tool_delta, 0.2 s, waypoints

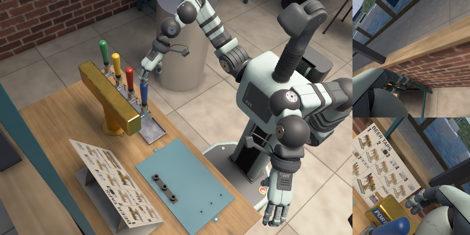R -38 809 754, 0 100 0, -73 0 -69, 47, tips 13 10 105, 20 70 106, 5 69 106, -9 34 55. L 270 695 246, -1 100 0, 8 1 100, 81, tips 13 10 103, 18 -89 104, 3 -89 105, -11 -90 102. Base. Camera 1237, 5 81 58, 100 -7 0

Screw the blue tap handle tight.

R533467499500500506519t500489500i500510500m500511500r500500500 L499500500500500500500 B500500500
